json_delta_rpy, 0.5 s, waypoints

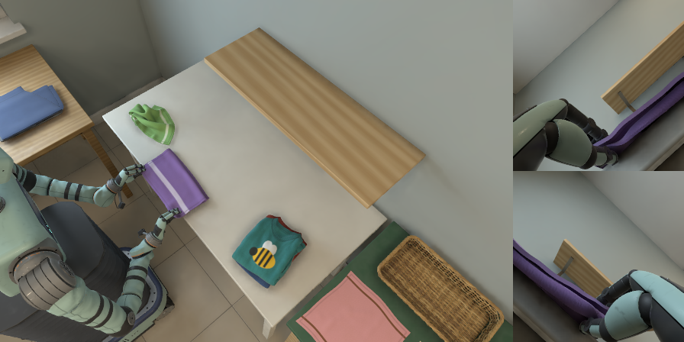R 448 -108 11, 97 10 -21, 21 0 98, 4, tips 14 29 106, 20 46 107, 3 46 107. L 446 144 13, 97 -11 -21, -21 0 -98, 3, tips 13 -28 106, 20 -43 106, 5 -44 107. Base. Camera 315 -739 1276, 33 39 -86, 77 -64 0

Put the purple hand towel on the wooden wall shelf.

{"right": {"position": {"x": 0.0, "y": 0.0, "z": 2.0}, "grip": 0.00, "thumb": {"thumb_x": 0.6, "thumb_y": 20.5, "thumb_z": -7.6}, "index": {"index_x": -3.4, "index_y": -15.7, "index_z": -6.7}, "middle": {"middle_x": 0.8, "middle_y": -10.0, "middle_z": -4.9}}, "left": {"position": {"x": 0.4, "y": 0.1, "z": 0.2}, "rotation": {"roll": -0.2, "pitch": -0.4, "yaw": 0.0}, "grip": 0.00, "thumb": {"thumb_x": 1.7, "thumb_y": -25.3, "thumb_z": -8.9}, "index": {"index_x": -3.8, "index_y": 13.9, "index_z": -5.7}, "middle": {"middle_x": -1.3, "middle_y": 9.2, "middle_z": -5.6}}, "base": {"forward": -0.4, "left": 0.0, "turn_left": 0.0}}
